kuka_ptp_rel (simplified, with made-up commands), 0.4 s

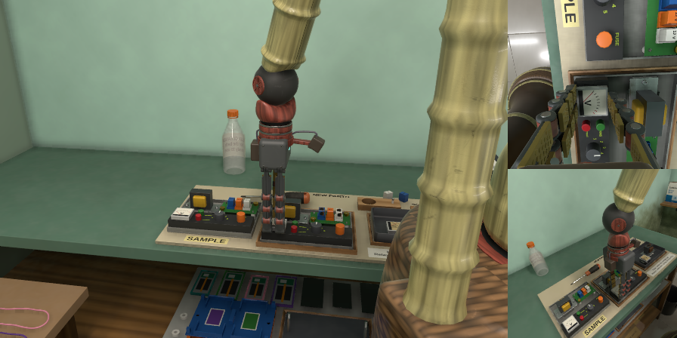R joints -21 23 43 91 0 23 -46, 507 183 943, 0 0 -100, 93 -38 0, 39. Torso joints 395. Base. Camera -277 392 1375, 91 -19 -37, -21 -98 -1

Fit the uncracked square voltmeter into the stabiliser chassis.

PTP_REL {A1 -0.02, A2 1.85, A3 0.47, A4 -1.18, A5 0.01, A6 -1.01, A7 0.02}
GRIP(0.7)
